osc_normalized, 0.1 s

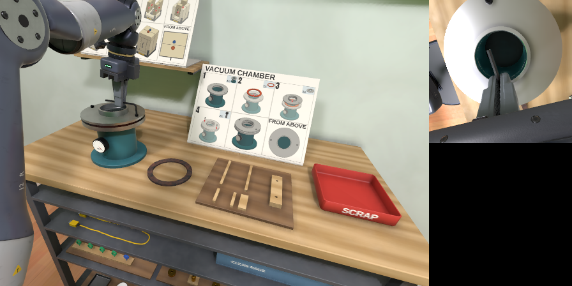R 556 0 185, 0 15 -99, 99 -16 -2, 4. Base. Camera -45 -267 405, 88 -2 -48, 2 -100 8

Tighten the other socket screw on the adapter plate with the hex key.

[0.031, -0.012, 0.000, 0.003, 0.003, -0.188, 1.00, 0.000, 0.000, 0.000]
